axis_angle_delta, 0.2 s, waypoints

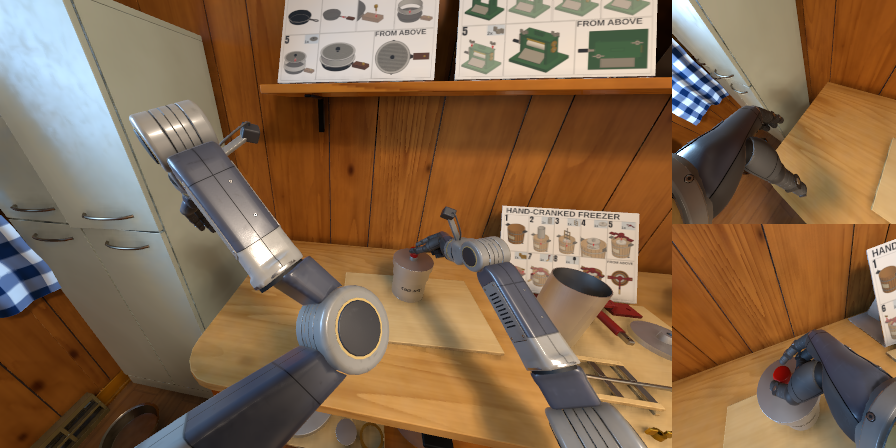R 730 -190 977, 46 64 -62, 81 -58 0, 18, tips 17 24 124, 17 69 126, 7 45 63, -10 43 56, -22 41 51. L 518 255 1138, 24 -23 -95, -59 -80 4, 96, tips 15 12 123, 21 -106 124, 4 -106 125, -13 -107 122, -28 -104 102. Base. Camera 126 7 1363, 88 8 -46, 9 -100 0

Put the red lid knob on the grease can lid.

right position: -1.3 1.0 0.9; rotation: 0.83 -0.54 0.15 0.1; gripper: 2.5; thumb: -0.1 -0.6 0.0; index: 0.0 0.4 0.0; middle: 0.0 -0.1 0.6; ring: 0.0 -0.2 0.3; little: 0.0 0.0 0.3
left position: 0.0 0.0 0.0
base: 0.0 0.0 0.0
